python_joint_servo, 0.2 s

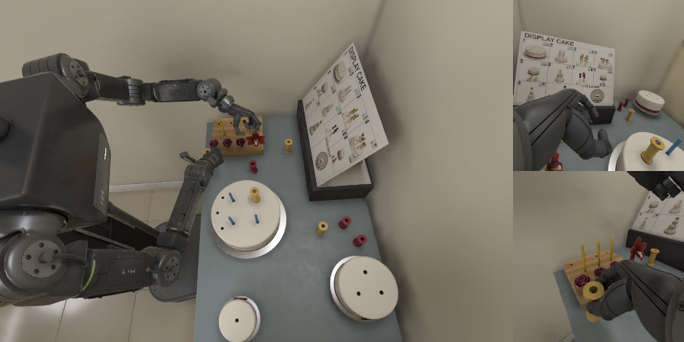R joints 15 2 -68 84 17 -35 53, 319 221 115, -29 58 -76, 90 45 0, 15, tips 12 24 104, 20 51 106, 6 51 105, -8 34 49, -17 31 47. L joints 3 40 -14 108 74 -44 23, 486 162 260, 0 -78 -62, -100 5 -5, 14, tips 14 -21 90, 14 -58 92, 6 -37 62, -8 -34 55, -18 -33 50. Torso joints 855. Base. Camera 446 -340 953, 4 46 -89, 97 -23 -7
right.servo_j([0.268, 0.042, -1.178, 1.463, 0.296, -0.612, 0.922])
right.gripper.move(0.015)
right.move_thumb(0.012, 0.024, 0.104)
right.move_index(0.020, 0.051, 0.106)
right.move_middle(0.006, 0.051, 0.105)
right.move_ring(-0.008, 0.034, 0.049)
right.move_little(-0.017, 0.031, 0.047)
left.servo_j([0.057, 0.696, -0.239, 1.879, 1.294, -0.759, 0.400])
left.gripper.move(0.014)
left.move_thumb(0.014, -0.021, 0.090)
left.move_index(0.014, -0.058, 0.092)
left.move_middle(0.006, -0.037, 0.062)
left.move_ring(-0.008, -0.034, 0.055)
left.move_little(-0.018, -0.033, 0.050)
torso.move(0.855)
base.move(0.000, 0.000, 0.000)

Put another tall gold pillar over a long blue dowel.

right.servo_j([0.200, 0.141, -1.072, 1.740, 0.199, -0.784, 1.021])
right.gripper.move(0.000)
right.move_thumb(0.014, 0.039, 0.100)
right.move_index(0.019, 0.042, 0.103)
right.move_middle(0.005, 0.046, 0.103)
right.move_little(-0.017, 0.032, 0.047)
left.servo_j([0.057, 0.696, -0.239, 1.878, 1.293, -0.760, 0.401])
left.move_thumb(0.014, -0.020, 0.090)
left.move_index(0.014, -0.058, 0.091)
left.move_little(-0.018, -0.033, 0.049)
